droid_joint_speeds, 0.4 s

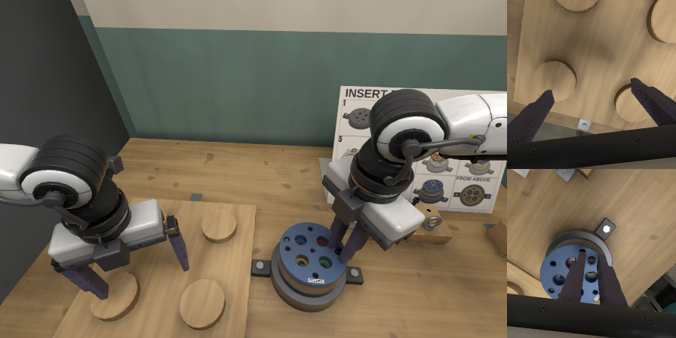R joints 107 41 -106 121 -82 79 -40, 373 -146 105, 0 1 -100, -89 -46 0, 20. L joints 99 56 -105 133 -91 81 -81, 326 203 70, 0 0 -100, 38 -92 0, 128. Torso joints 385. Base. Camera 153 3 501, 73 3 -68, 3 -100 0

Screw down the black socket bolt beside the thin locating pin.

[-0.08, 0.00, 0.10, -0.01, -0.03, 0.08, -2.21, 0.85, 0.00, 0.00, 0.00, 0.00, 0.00, 0.00, 0.00, 0.00, 0.000, 0.000, 0.000, 0.000]
